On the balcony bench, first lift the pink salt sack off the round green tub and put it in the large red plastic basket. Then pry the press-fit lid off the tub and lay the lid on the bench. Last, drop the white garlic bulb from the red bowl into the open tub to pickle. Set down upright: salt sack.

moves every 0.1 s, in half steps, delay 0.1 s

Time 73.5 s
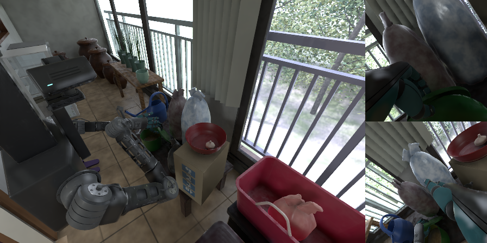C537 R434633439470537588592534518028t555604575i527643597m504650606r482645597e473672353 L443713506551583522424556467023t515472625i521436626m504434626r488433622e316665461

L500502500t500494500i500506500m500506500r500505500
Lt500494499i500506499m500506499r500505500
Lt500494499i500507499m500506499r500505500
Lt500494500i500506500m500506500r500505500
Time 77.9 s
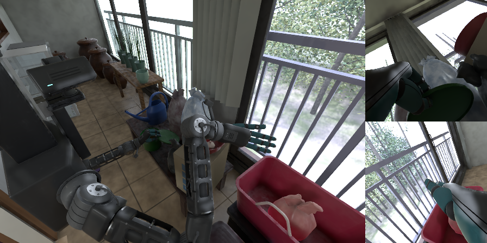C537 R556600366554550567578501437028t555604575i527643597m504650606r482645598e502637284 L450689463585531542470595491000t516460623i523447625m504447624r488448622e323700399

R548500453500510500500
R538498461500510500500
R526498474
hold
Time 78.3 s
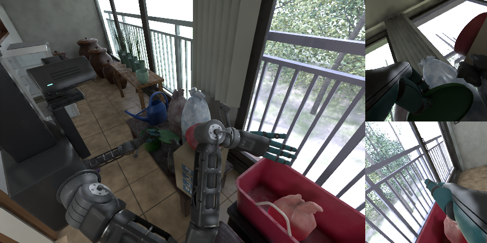C537 R567599356559550563573501432028t555604575i527643597m504650606r482645597e499635278 L450689463585531542470595491000t516460623i523447625m504447624r488448622e323700399

hold
hold
L498526506501500503500m500504498r500505498
L496554509500500504500
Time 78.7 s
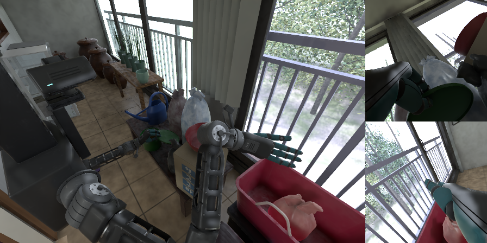C537 R568599354559551563572501431028t555604575i527643597m504650606r482645598e499635277 L450689463585531542470595491000t516460623i523447625m504447624r488448622e323700399

L495576511499500508500
L498582510496500509500
L499584508495502513500
L500582506494502515500
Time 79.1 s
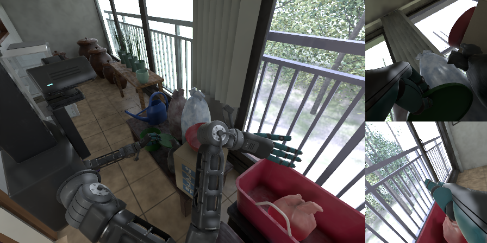C537 R568599354559550563572501431028t555604575i527643597m504650606r482645597e499635277 L449700465584534542466594491000t516460623i523447625m504447624r487448622e323700399

L498576504494500515500
L499574502494500515500
L501566498492500514500t500479491i497516493r501505497
L502556501493500512500
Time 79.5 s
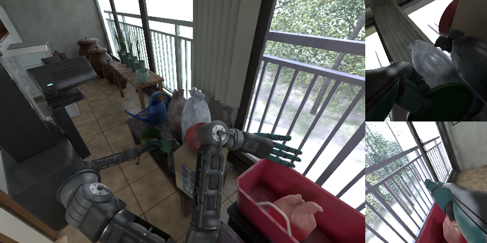C537 R568599354559550563572501431028t555604575i527643597m504650606r482645598e499635277 L449719466580545539457589487000t516460623i523447625m504447624r487448622e324700401

L502544501494498508500
L500538500495498507500
L500536500495498507500
L500536500495500507500
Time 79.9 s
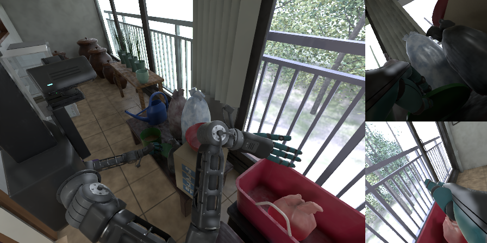C537 R568599354559550563572501431028t555604575i527643597m504650606r482645597e499635277 L449728466577551538451586483000t516461624i525448625m504447624r487449621e326700401

L502534501497500507500m500503499r501504498
L500532500496500509500
L501524498
hold
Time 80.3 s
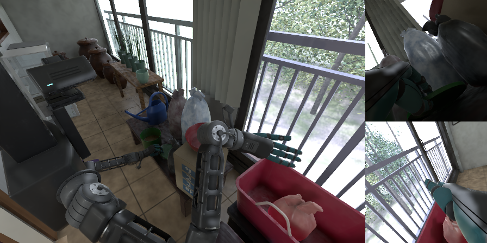C537 R568599354559550563572501431028t555604575i527643597m504650606r482645597e499635277 L449734466576554537449584482002t515463624i525447625m504446624r487448621e327700402

hold
Lt501474490i494517492m501503499r501503498
hold
L502508501t500486496i495510496m500502500r500502499
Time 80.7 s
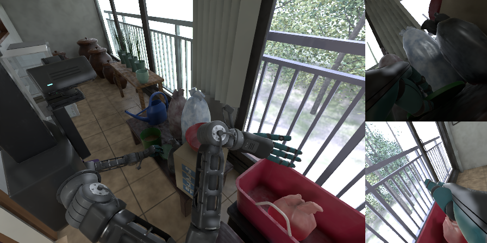C537 R568599354559550563572501431028t555604575i527643597m504650606r482645597e499635277 L449735466575554537449584481003t515465624i526447625m504446625r488448621e327700402

L504510500t500499500i498500500m499500500r500501500
L506512500497500507500t500501500i500497500m499498500r500499500
L506510500t500503500i501496500m500496500r500496500
L506506502498500506500t499507499i501487500m500491500r499488500
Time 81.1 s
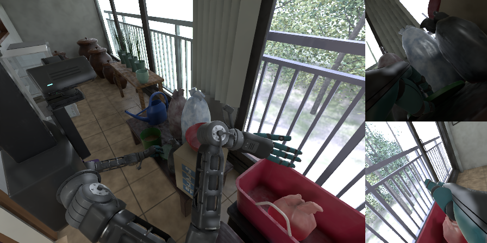C537 R568599354559550563572501431028t555604575i527643597m504650606r482645598e499635277 L449737466575556537448583480008t516469626i526446626m504445625r488447621e328700402

R500500500 L506506502t499510498i498484499m500484500r500482500
L506506502498500504500i497486499m500488500r500487500
L506506502t500502499i497495500m500494500
L504504502497500507500t500498501i497500501
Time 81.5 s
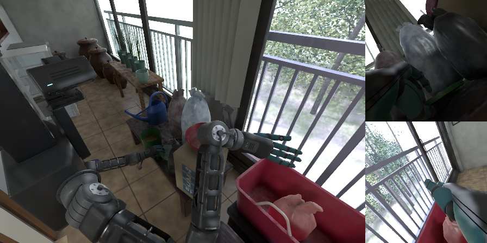C537 R568599354559550563572501431028t555604575i527643597m504650606r482645597e499635277 L450738467573558536446581479032t515477624i525431625m504431625r487431621e329700403

L498502499493500512500r500500501
L494500498490500520500i498501500
L491502496488500523500
L493502497487500525500
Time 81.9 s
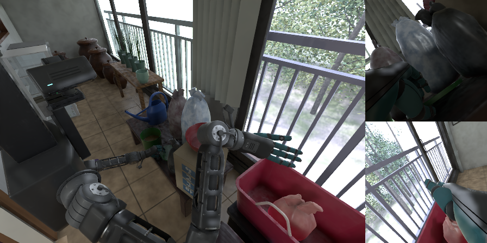C537 R568599354559550563572501431028t555604575i527643597m504650606r482645597e499635277 L450739466568565534439576476030t515476625i522431626m504431625r487430622e327700406

L493502495487502525500
L488500493488502523500
L476500490490500520500
L464492483491500516500
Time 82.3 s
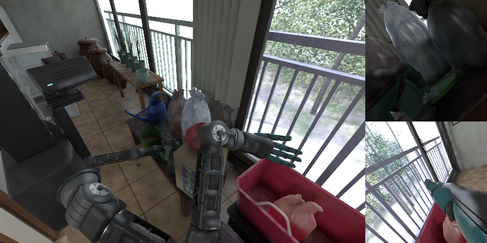C537 R568599354559550563572501431028t555604575i527643597m504650606r482645597e499635277 L448740465556578527428562471030t515476625i521431625m504431625r487430622e321697414

L458478476494500510500
L461452480497498503500
L471428486500496494500
L482416491503496488500
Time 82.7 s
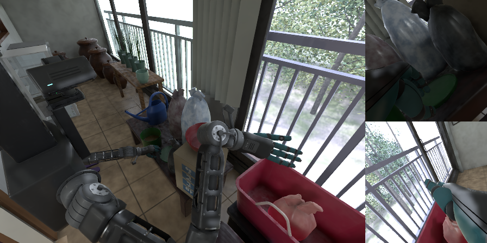C537 R568599354559550563572501431028t555604575i527643597m504650606r482645598e499635277 L440736462550583524423555467030t515476625i521431625m504431625r487430622e312694417

L488420493503496486500
L491432496503496488500
L493446497504498491500
L496464498502498494500
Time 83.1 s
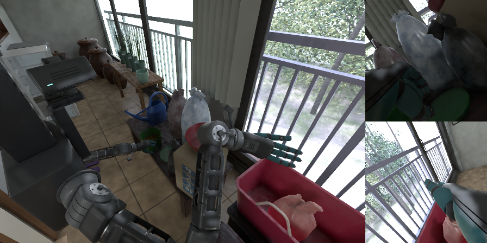C537 R568599354559550563572501431028t555604575i527643597m504650606r482645597e499635277 L437720460556578527429562466030t515476625i521431625m504431625r487430622e307693413

L498484499
L500496500
hold
hold
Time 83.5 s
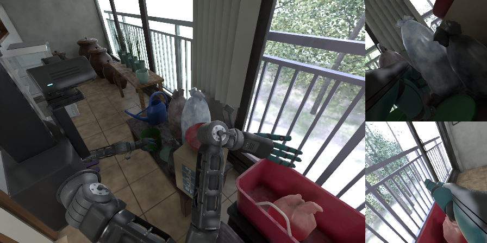C537 R568599354559550563572501431028t555604575i527643597m504650606r482645597e499635277 L437715460557577528431564466030t515476625i521431625m504431625r487430622e306693412

L502472494496498500500t500511499i500489500m500489500r500489500
L506442490488496502500t500523499i500477500m500482501r500479500
L509408482484494502500t500531499i500467499m500472501r500473501
L510396480481492503500m500477501r500480500e522500531
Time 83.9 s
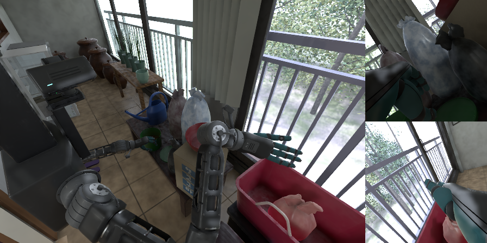C537 R568599354559551563572501431028t555604575i527643597m504650606r482645598e499635277 L437710459557578527431563463049t515485625i521421626m504422625r487420622e306693413

L514386477479492504500t500515499i500487499m500482499r500486499e538506533
L517386479479492504500r500491499e558510533
L525384482479492504500
L532386481479492504500
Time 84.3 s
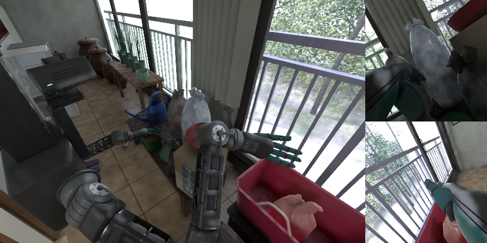C537 R568599354559550563572501431028t555604575i527643597m504650606r482645597e499635277 L440688454554582519432555451096t515510624i521395625m504397625r487398622e313694419

L538388477479494504500
L541392474480496502500
L542396467481496503500e633484535
L542400461481498503500e623462559
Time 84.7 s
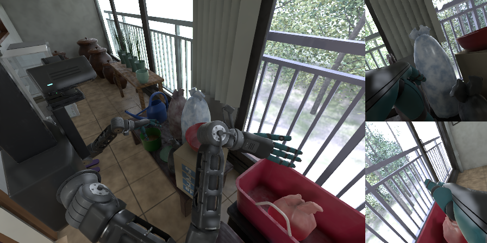C537 R568599354560550562572501431028t555604575i527643597m504650606r482645597e499635277 L446669450551585510434547441096t515510624i521396625m504395625r487395622e336696425

L549404455484500502500e611438582
L557410456484500502500e601420591
L568418456484500502500e596408583
L577424456485502500500e588402571
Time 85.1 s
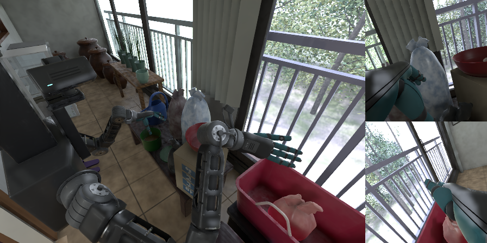C537 R568599354560550562572501431028t555604575i527643597m504650606r482645597e499635277 L456647441550587499434537435096t515510624i521396625m504395625r487395622e359685439

L583430456485504500500e580398557
L585434457485504500500e573394548
L588436459486504498500e567390536
L590440459486506498500e560390527
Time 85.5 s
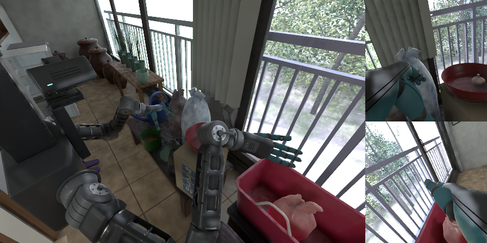C537 R568599354560550562572501431028t555604575i527643597m504650606r482645597e499635277 L472632431549586489433529432096t515510624i521396625m504395625r487395622e376664451

L598454460484508498500e554396516
L604472463483508499500e548406505
L606496468485508500500e548438483
L603512475485510500500
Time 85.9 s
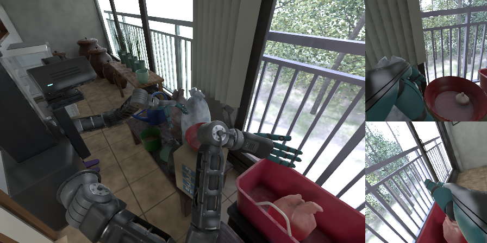C537 R568599354560550563572501431028t555604575i527643597m504650606r482645598e499635277 L492623423548585478430522432096t515510624i521396625m504395625r487395622e388643455

L592528482487510501500
L577532486489510500500e529490471
L560530492492508499500e516482487
L545524497494506498500e510476497
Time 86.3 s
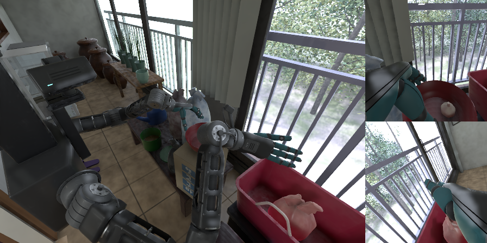C537 R568599354560550562572501431028t555604575i527643597m504650606r482645597e499635277 L510626418545583468425515435096t515510624i521396625m504395625r487395622e396638448

L527516498496502498500e505486498
hold
hold
hold
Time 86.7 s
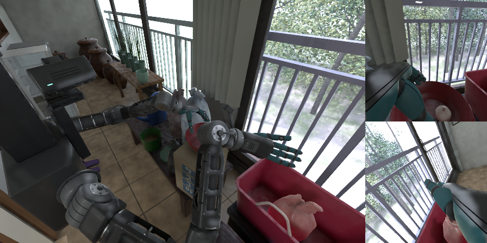C537 R568599354559550563572501431028t555604575i527643597m504650606r482645598e499635277 L516629418545582464424514437096t515510624i521396625m504395625r487395622e398634447

hold
hold
L512520496t500493501i500505501m500506501r500504500e499494502
L523540492m500506501e502490501
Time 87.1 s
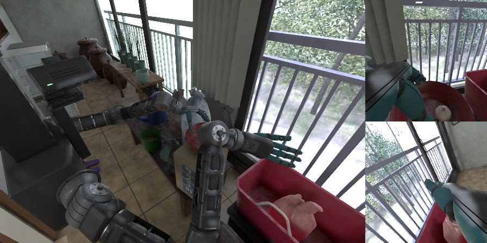C537 R568599354559550563572501431028t555604575i527643597m504650606r482645597e499635277 L516630418545582464424514437096t515510624i521396625m504395625r487395622e398635447

L532562490i500505500m500505500e505488498
L538568486t500496500i500504500m500504500r500504500e509484493
L539572484t500497500m500504500e513482488
L535568482t500496500i500504500m500504500r500504500e514480486
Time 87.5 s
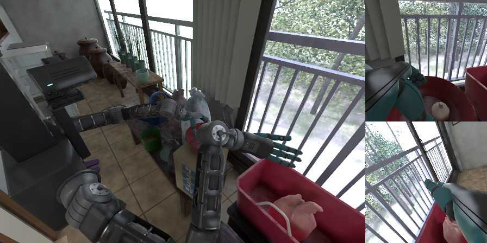C537 R568599354560550563572501431028t555604575i527643597m504650606r482645597e499635277 L522640416545582464424514437086t515503625i521403626m504402626r487399622e399632447

L529560482t500497500i500504500m500504500r500504500e515482485
L525552482t500496500m500504500r500504500e513486484
L519544484t500497500i500504500m500504500r500504500e513488484
L514534486t500497500i500504500m500505500r500504500e512482487
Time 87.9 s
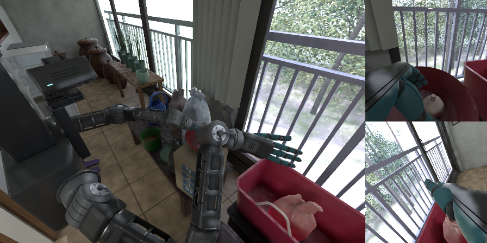C537 R568599354560550563572501431028t555604575i527643597m504650606r482645597e499635277 L528653412545582464424514437077t515498625i521407626m504407626r487405622e402629444

L508518492t500497500m500505500r500504500
L503506499t500497500i500504500m500505500r500504500
Lt500497500i500504500m500505500r500504500
L500500500t500497500i500504500m500505500r500504500
